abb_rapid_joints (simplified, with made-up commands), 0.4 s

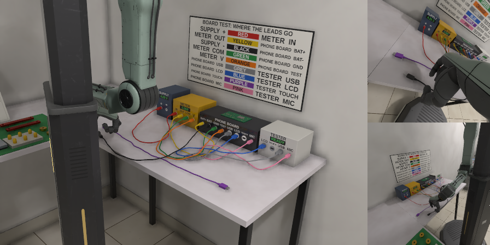R joints -119 -5 94 -36 -97 110, 33 356 32, -1 8 -100, 99 15 0, 19, tips 22 30 129, 23 83 131, 8 53 90, -13 48 80. Torso joints 801. Base. Camera -195 -1003 643, 36 85 -38, 93 -38 3
MoveAbsJ [-118.5,-5.2,93.5,-36.3,-96.8,110.0], v10, fine, tool0;
g_MoveTo 18.7;
Set_thumb [22.1,30.0,128.9];
Set_index [22.7,82.8,130.6];
Set_middle [8.0,52.8,89.7];
Set_ring [-13.3,48.2,79.6];
Set_torso [800.6];
Set_base [0.0,0.0,0.0];

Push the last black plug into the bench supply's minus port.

MoveAbsJ [-117.5,-2.5,88.3,-36.3,-94.2,110.8], v60, fine, tool0;
g_MoveTo 12.9;
Set_thumb [22.1,35.0,128.9];
Set_index [22.7,77.8,130.6];
Set_middle [8.1,52.9,89.8];
Set_ring [-13.3,48.2,79.7];
